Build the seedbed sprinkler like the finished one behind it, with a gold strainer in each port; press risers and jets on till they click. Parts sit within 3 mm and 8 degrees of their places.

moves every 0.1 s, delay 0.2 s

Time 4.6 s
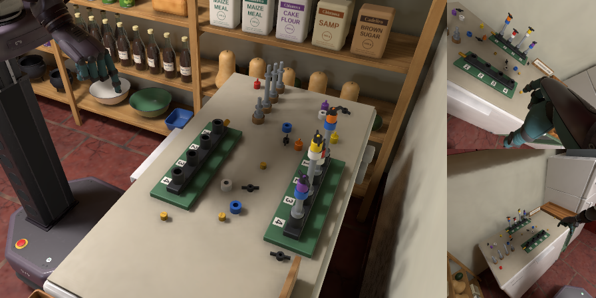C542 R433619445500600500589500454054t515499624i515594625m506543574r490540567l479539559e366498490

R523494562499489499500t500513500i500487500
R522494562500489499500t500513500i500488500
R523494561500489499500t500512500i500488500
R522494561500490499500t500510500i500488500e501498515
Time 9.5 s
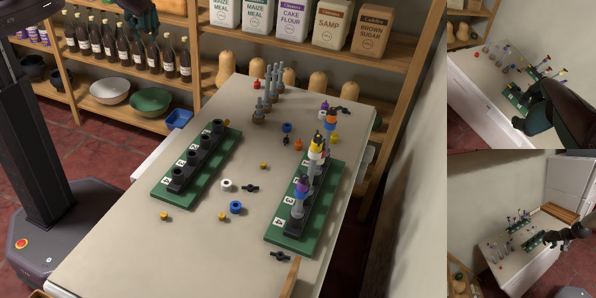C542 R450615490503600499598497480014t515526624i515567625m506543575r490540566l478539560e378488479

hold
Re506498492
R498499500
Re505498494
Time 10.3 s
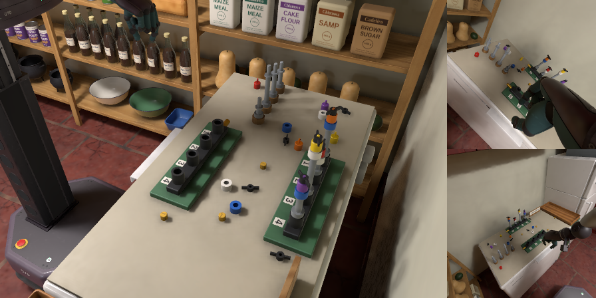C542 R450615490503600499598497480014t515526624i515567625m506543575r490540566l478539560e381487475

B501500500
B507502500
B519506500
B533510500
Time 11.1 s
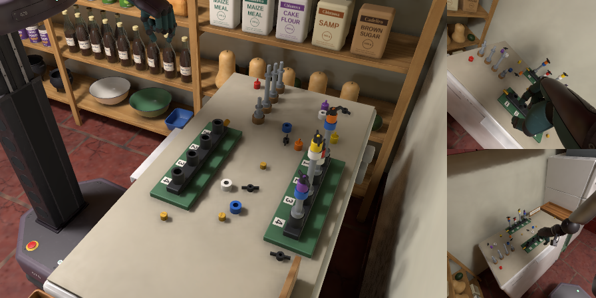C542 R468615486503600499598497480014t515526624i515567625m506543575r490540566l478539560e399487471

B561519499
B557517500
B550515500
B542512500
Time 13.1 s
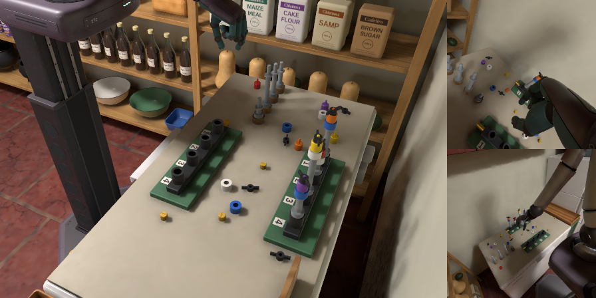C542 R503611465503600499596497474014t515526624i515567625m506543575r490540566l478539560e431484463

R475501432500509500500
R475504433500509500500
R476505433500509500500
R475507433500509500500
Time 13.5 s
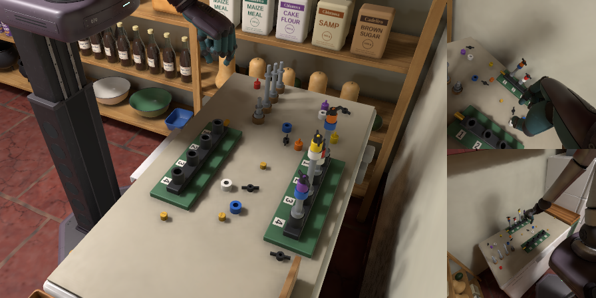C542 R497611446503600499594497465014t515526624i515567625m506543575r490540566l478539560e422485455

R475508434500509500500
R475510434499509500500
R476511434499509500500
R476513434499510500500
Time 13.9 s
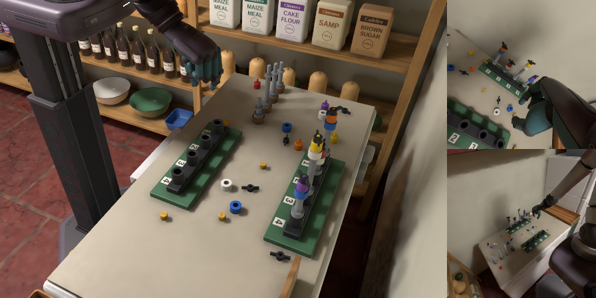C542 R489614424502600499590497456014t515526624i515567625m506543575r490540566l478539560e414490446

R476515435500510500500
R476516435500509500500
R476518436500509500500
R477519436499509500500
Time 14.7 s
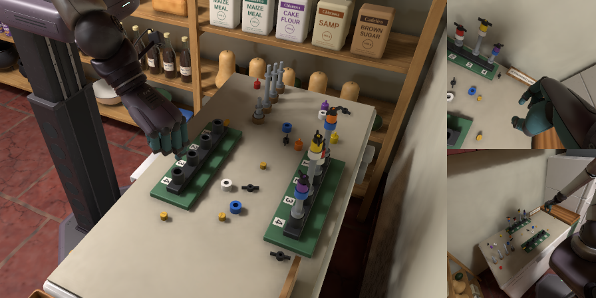C542 R474625381502600499579498438014t515526624i515567625m506543575r490540566l478539560e405505428

R478530441499509500500
R479533442499509500500
R479537445499509500500
R480540447499510499500
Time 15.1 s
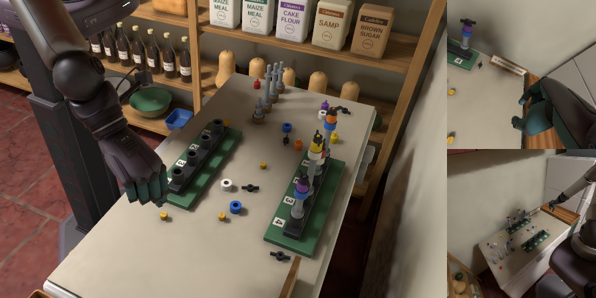C542 R467635361502600499572498431014t515526624i515567625m506543575r490540566l478539560e404517420

R482545451499510500500
R484549455499509500500
R486555463499509500500
R489559471499509500500
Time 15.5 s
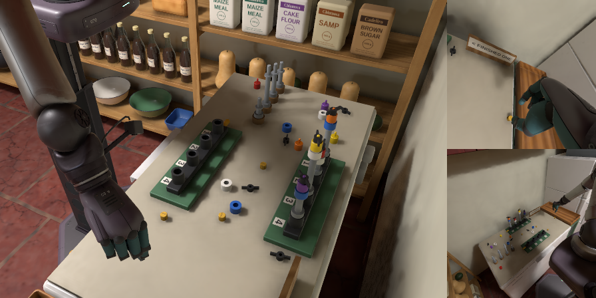C542 R461649344502600498564498424014t515526624i515567625m506543575r490540566l478539560e406533412

R493558482499508500500
R496550491499506500500
R499533497499504500500
hold
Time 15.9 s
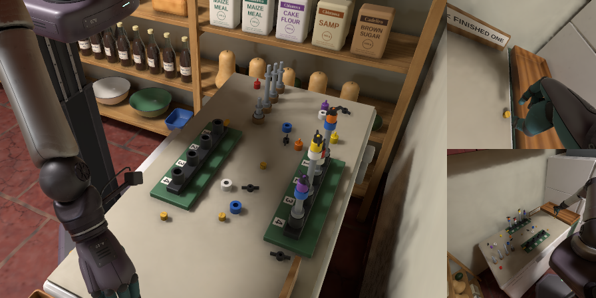C542 R458668336502600498557498418014t515526624i515567625m506543575r490540566l478539560e408551408

R500505501
hold
hold
hold
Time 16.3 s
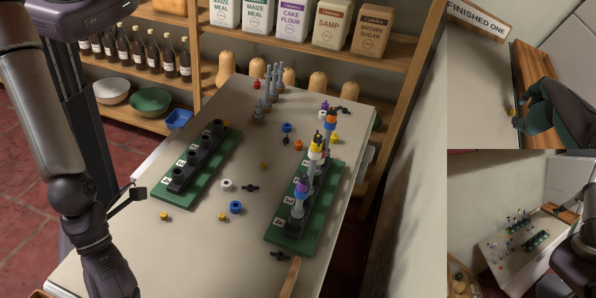C542 R458673335502600497556497417014t515526624i515567625m506543575r490540566l478539560e409555408

hold
R500498502
R500498503
hold
R500498502
hold
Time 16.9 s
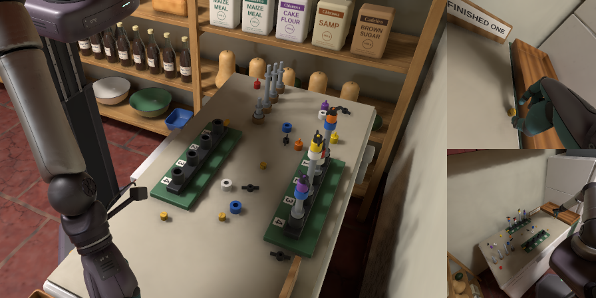C542 R458672336502600497556497417014t515526624i515567625m506543575r490540566l478539560e409555408

hold
R500499502
hold
R500502501
R500508500
R500513500
R500515501
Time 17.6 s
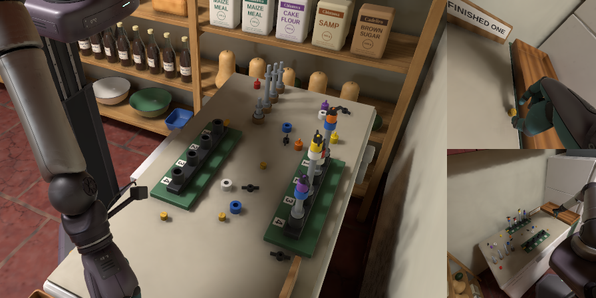C542 R459673336502600497556497417014t515526624i515567625m506543575r490540566l478539560e409556408

R500512501t500505500i500496500
R500509502
Rt500505500i500496500
Rt500504500i500496500
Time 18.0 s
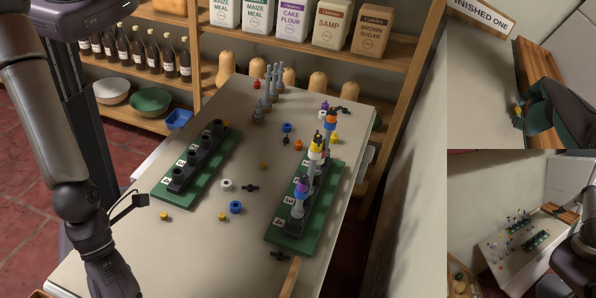C542 R459678336502600497556497417009t515530624i515564625m506543575r490540566l478539560e410560408

R500500501t500504500i500496500
Rt500504500i501496500
R500492502t500502499i500498499
R500478503t501506498i501494498m500500498r500500498l500500499
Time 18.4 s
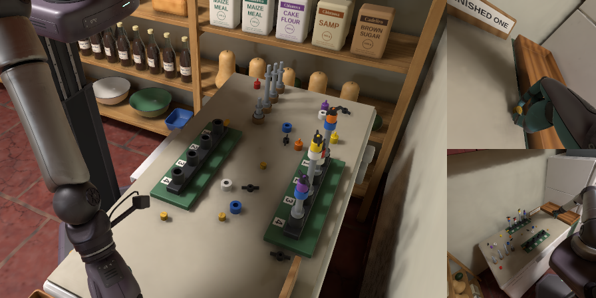C542 R459678335502600497556497417005t515532625i516562626m506543575r490540566l478539560e410561408

R501463511t501510497i501491497m500500497r500500497l501500497
R503451524
R506449541m500500497r500500497l501501497
R509454554m500500497r500500497l501501497
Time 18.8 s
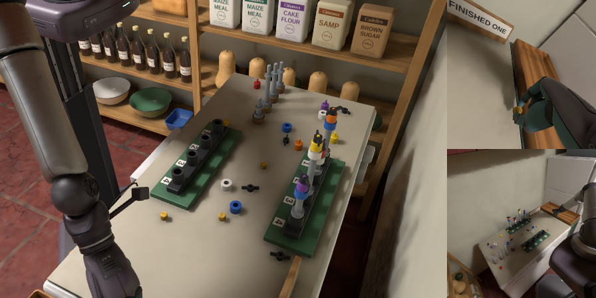C542 R459669338502600497556497417004t515533624i516561625m506544572r490540564l479539557e409551408

R511462563m500500497
R512470568i501491497m500500497r500500497l500500498
R513477571
R512482572501500500500m500500497r500501497l500500498
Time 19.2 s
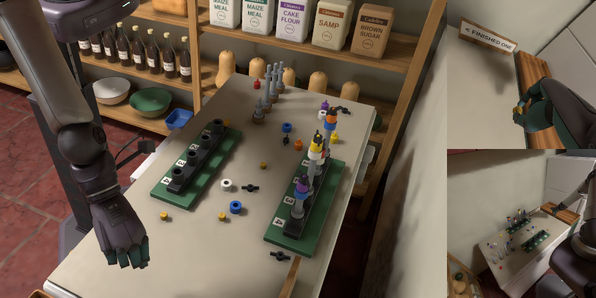C542 R463656356502600497556496417004t515533624i516561625m506544569r490540561l479540554e409531413

R513486573e508473513
R513489574m500500497r500501498l500501498
R513493574
R512496574m500500497r500501498
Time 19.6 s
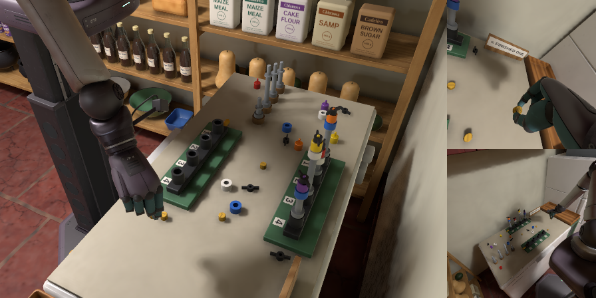C542 R468650383502600497556497417004t515533624i516560625m506544565r490541558l479541552e412521418

R513501574
R513507573e524507500
R511516564m500501499r499502499l500501499
R508527548
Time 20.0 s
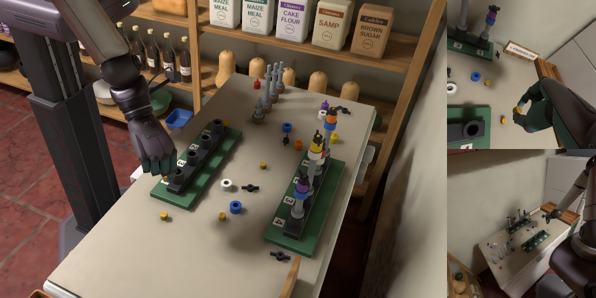C542 R472651404502600497556497417004t515533624i516560625m506544563r490542556l478541551e419519420

R504527529
R501520514
hold
hold
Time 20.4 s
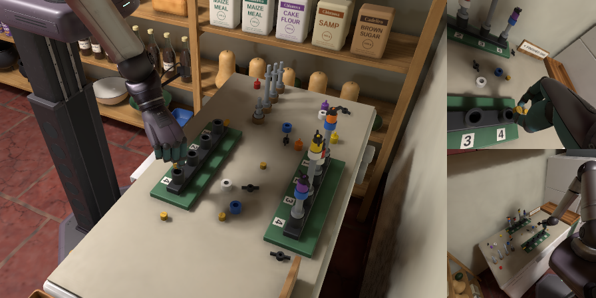C542 R474659416502600498556497417004t515533624i516560625m506545562r490543556l478542551e425528416

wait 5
R499500500
hold
hold
R499503501
R499506501
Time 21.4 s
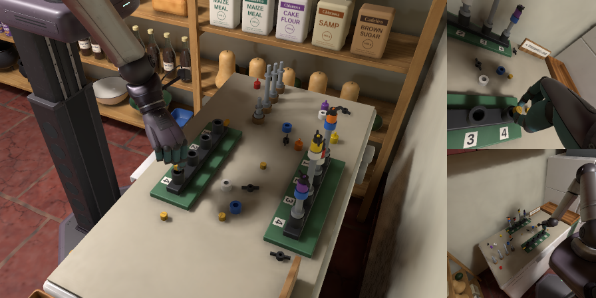C542 R474659416502600498556497417004t515533624i516560625m506545562r490543556l478542551e425529416

R499508501
R500508501
R500506501
R499504501t501507498i501494499
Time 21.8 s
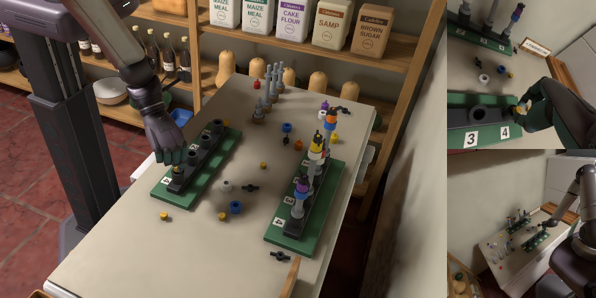C542 R474661416501600498556497417004t515533624i516560625m506545562r490543556l478542551e425532415

Rt500503499i500498499
R499501501t500499500i500501500
Rt500496500i500503500
Rt500495500i500504500
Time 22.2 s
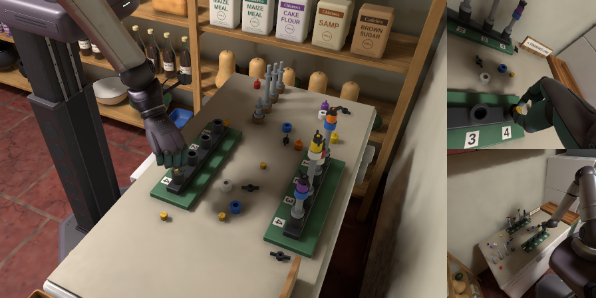C542 R474663416502600498556497417005t515533624i515562625m506545562r490543556l478542551e426533415

hold
Rt500497500m500499504r500498504l500498503
Rm500499506
R499498500t500498500i500502500m500500506r500498507l501498506
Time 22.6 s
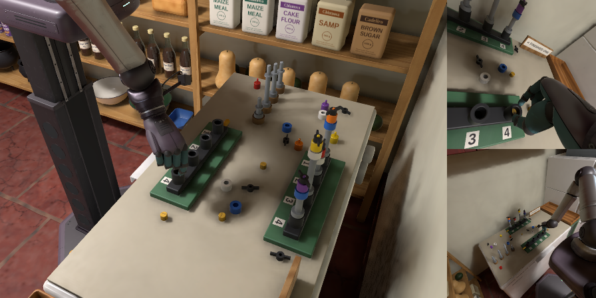C542 R474663416502600498556497417012t515528624i515565625m506545563r490543556l478542551e426533415

R498490496500498500500m500500505r500500504l501500504
R496482489500495500500m500500502r500500504l501500502
R491483472500489499500m500500502l500500502e469480502
R485492456500484499500m500500502r500500502e456490497
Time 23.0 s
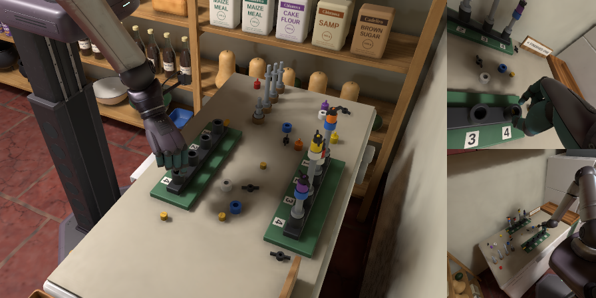C542 R474662416502600498557497418014t515526624i515567625m507544570r490541562l478540556e424530415

R481510446500480500500r500500502e448511490
R481526447500479500500m500500502l501500502
R485537461500482500500m500500502r500499501
R490539477500485500500m500500502r500499501
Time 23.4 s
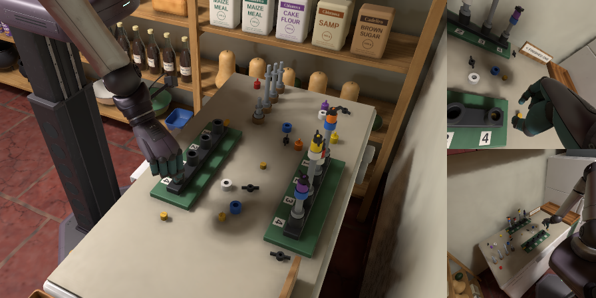C542 R470660402502600498570497429014t515526624i515568625m507544571r490541565l478540558e410531413

R495528491
R498515498m500500501
hold
hold
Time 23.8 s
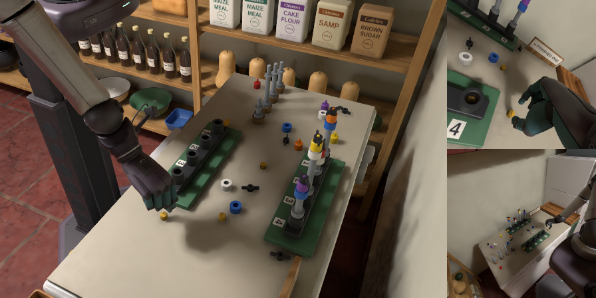C542 R467672394502600499581498441014t515526624i515568625m507544574r490540566l479540559e402542410

hold
R499505501
R499511501
R499515501
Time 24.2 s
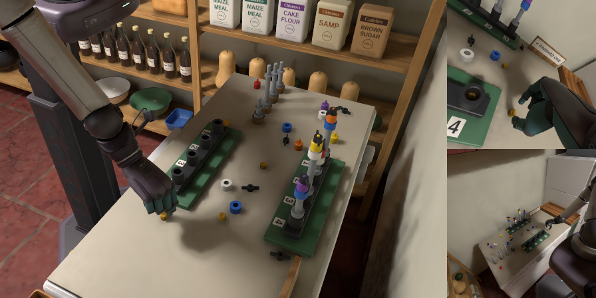C542 R467673394502600499581497441014t515526624i515568625m507543574r490540566l479540559e402543410

R500515501t500505500i499496500
R500511501
R500507501i500496500
Rt500504500i500495500
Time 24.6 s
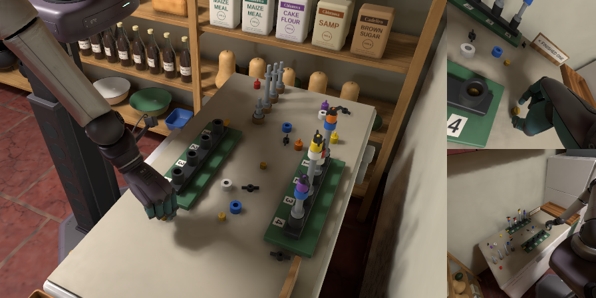C542 R467678394502600499581497441009t515530624i515565625m507543574r490540566l479540559e402548409

Rt500504500
Rt500504500i500495500
R499497501t500501500i500498500
R499486502499499500500t501505498i501494498m500500499r500500499l500500499
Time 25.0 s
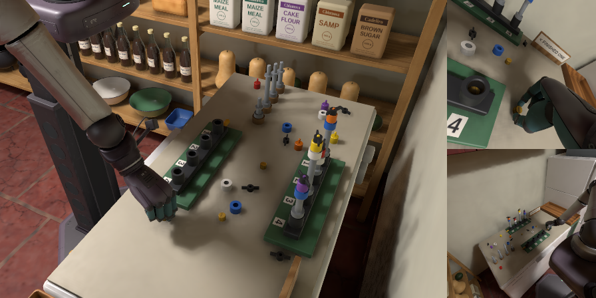C542 R467679394502600499581497441005t515533625i515562626m507544574r490540566l479540559e402549409

R500472504499498500500t501509497i502490497m500500497r500500497l500500497
R504457512500497500500t501510497
R509448523500495500500t501510497m500500497r500500497
R514449537500494500500i501491497m500500497r500500497l501501498e512450515
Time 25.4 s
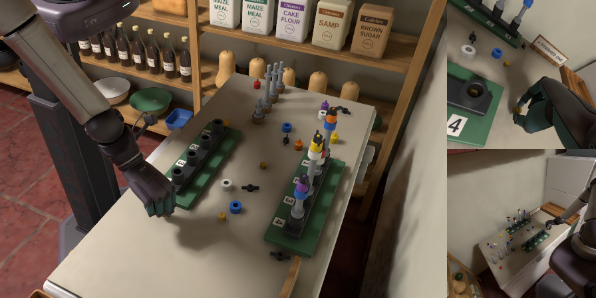C542 R467670395502600498582497443004t515533624i516560625m507544571r490540563l478540557e402542410

R518455549500493500500m500500497l501501498
R521465557500494500500m500500497r500500497l501501498
R524474562500494500500m500500497r500501497l500500498
R525485565500494500500
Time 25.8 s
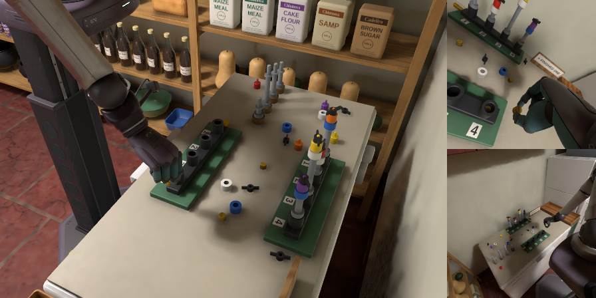C542 R473655410503600498586497449004t515533624i516560625m507544568r490540560l479541555e408527415

R524496564500494500500m500500497r500501497l500500498e541498506
R518512551501494500500
R512523535501495500500
R505521518m500501498r500501499l500501499
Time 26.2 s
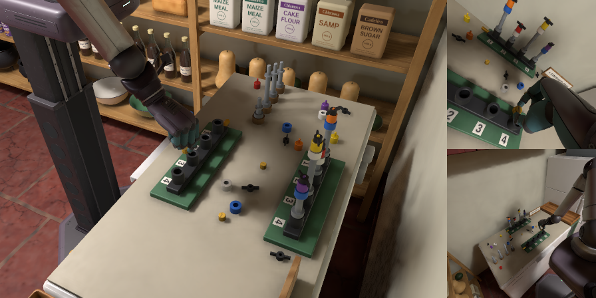C542 R480654428503600498589497454004t515533624i516560625m507544565r490541557l478541552e421524417

R502513508
R500504503
Rr499501499l500500499
hold
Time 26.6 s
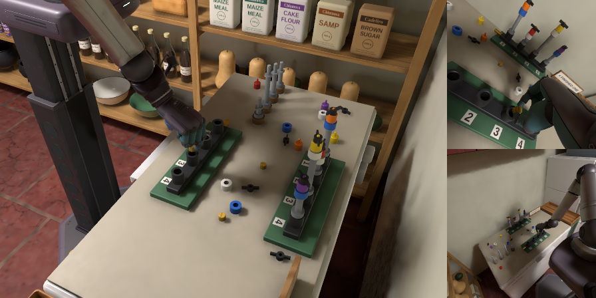C542 R482659432503600499590497456004t515533624i516560625m507545563r490542556l478542552e424530415

hold
R499502500
R498505500
R498508500
R499508501
R499506501
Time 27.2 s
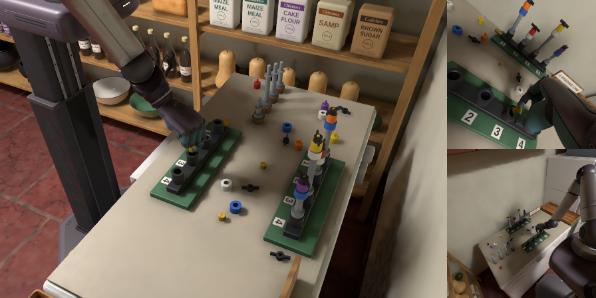C542 R482661432503600499590497456004t515533624i516560625m507545563r489543556l478541551e424532415

R500504501t501507498i501493498
Rt500502499i500498499
R499501501t500499500i500501500
Rt500497500i500503500
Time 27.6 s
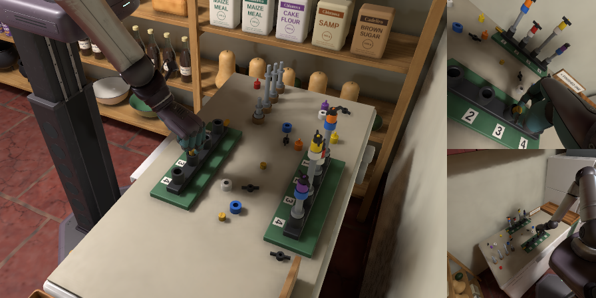C542 R482663432503600499590497456005t515533624i516561625m507545563r489543556l478541551e425534414

Rt500495500i500505500
Rt500496500
Rm500500502r500498502l500499501
Rm500498507r500498506l501498505
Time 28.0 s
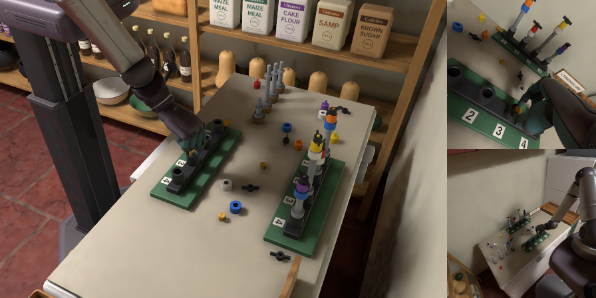C542 R482663432503600499590497456010t515529624i516564625m507545563r489543556l478541551e425534414

R500498500t500499500i500501500m500498508r500500505l500499504
R501490497m500498505r500500504l501499503
R504481491t500499500m499499503l501500502
R511478477m499500502r500500502l501500502
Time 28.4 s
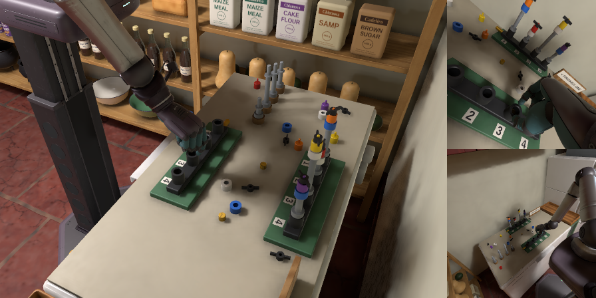C542 R482662432503600499590497456012t515527624i515567625m507543570r490541561l478540555e425533414

R518481461r500500502
R525489448m500501502r500500502l500500502
R528496442r500500502
R528504441m500501502r500500502l500500502
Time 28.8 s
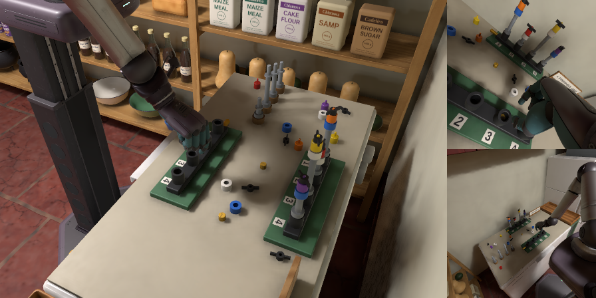C542 R486657424503600499590497456013t515527624i516567625m506542572r490541563l478540557e424526417

R527512443
R525522446r500499501l501500501
R523531452
R516537465
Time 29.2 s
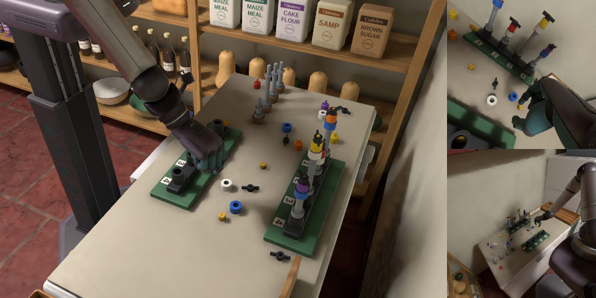C542 R495659405502600500590498456013t515527624i516567625m506543574r490541565l478540559e425532415

R510537479
R504527492
hold
hold
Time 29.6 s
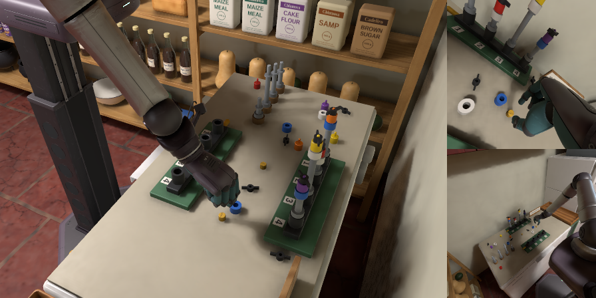C542 R501671393502600500590498456013t515527624i516567625m506543574r490540566l479540559e427545412

hold
hold
R499505501
R499511501
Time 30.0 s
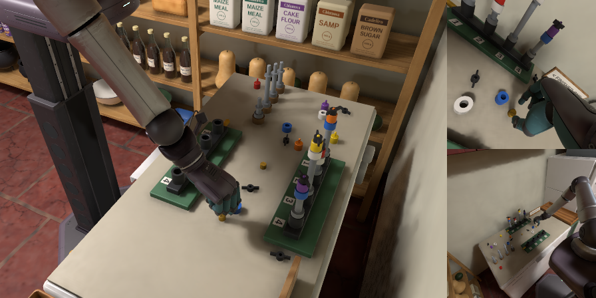C542 R501672393503600499590497456013t515527624i516567625m506543574r490540566l479540559e427547411

R499515501
R499515500t500504500i500495500
R499511501
R499507501i500495500
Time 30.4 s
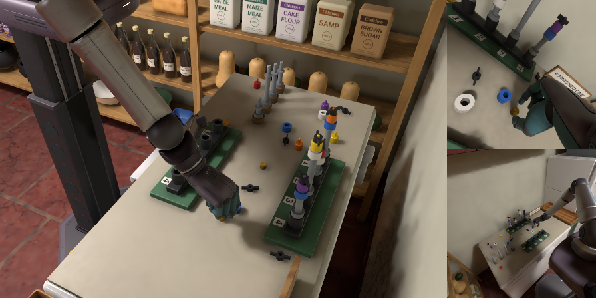C542 R501677393503600500590497456011t515529624i516565626m506543574r490540566l479540559e427550411

Rt500503500i500495500
Rt500503500i500495500
Ri500495500
R500497501t500501500i500497499
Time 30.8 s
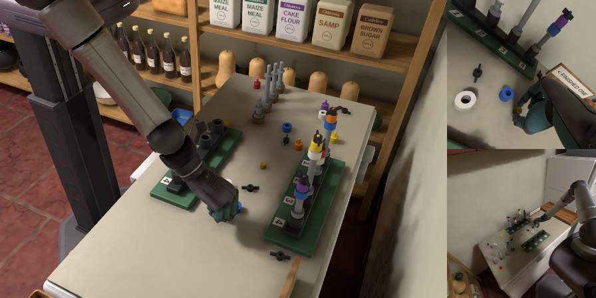C542 R501678393503600499590497456005t515531624i515561626m506543574r490540566l479540559e427552411

R499486502t500505498i501493497m500500498r500500499l500500499
R499471505t501509497i502490496m500500497r500500497l500500497
R497455515t501510497e499456508
R494447529t501511497m500500497r500500497
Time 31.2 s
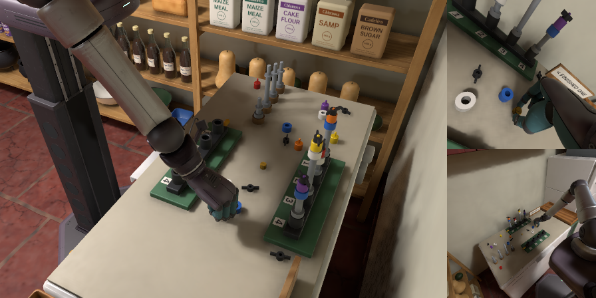C542 R501675393503600499590497456005t515531624i516558625m506544573r490540565l479540558e427549411

R491449544m500500497r500500497l501501498
R488456555m500500497l501501498
R487466563m500500497r500500497l501501498
R486473568m500500497r500501497l500500498
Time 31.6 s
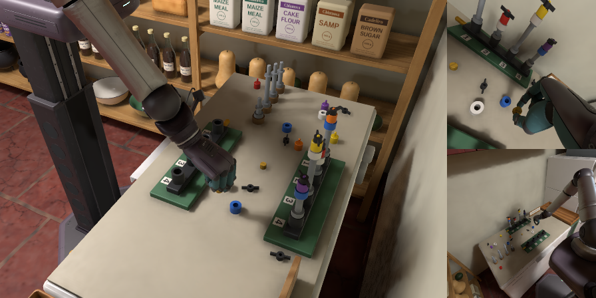C542 R498657407503600499590497456004t515532624i516559625m506544569r490540561l479540555e428531416

R486481571500500500500
R485488572m500500497r500501497l500500498e518485515
R485497573e522498510
R486505570e526510505
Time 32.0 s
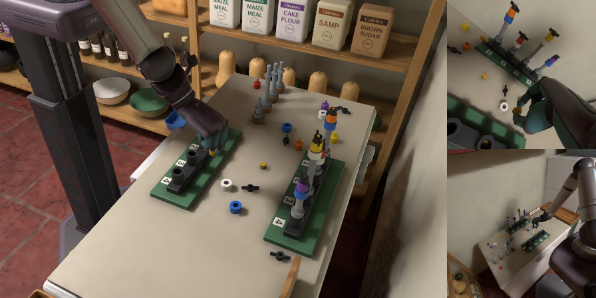C542 R494652427503600499590497456004t515532624i516559625m506544566r490541558l478541553e432521422

R488518556m500501498r500501499l500501499e527525498
R491527538e524535493
R495524520e516530493
Re508518496
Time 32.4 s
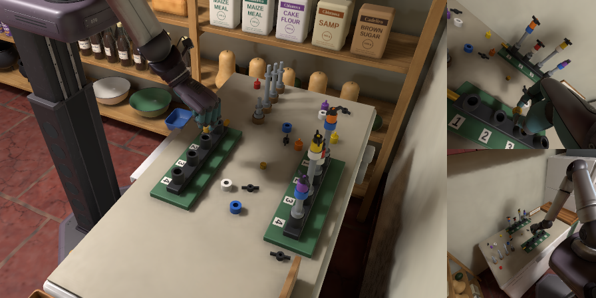C542 R490657447503600499590497456005t515532624i516559625m506545563r490542556l478542551e441527422

hold
hold
R499500500
hold
